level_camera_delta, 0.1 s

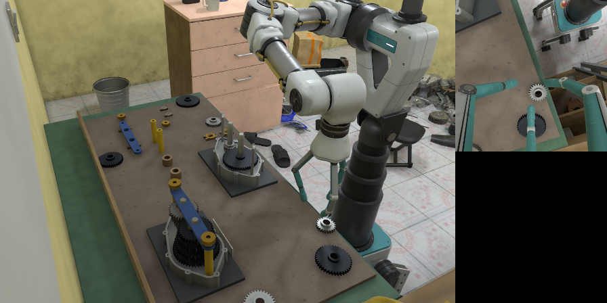R 231 636 699, 0 100 1, 92 0 -40, 57, tips 0 -35 200, 30 18 200, -30 17 200. Base. Camera 1563, 1 57 82, 100 -1 0

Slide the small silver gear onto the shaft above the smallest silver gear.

R518521481499499500501t500499500i500500500m500500500 B500500500
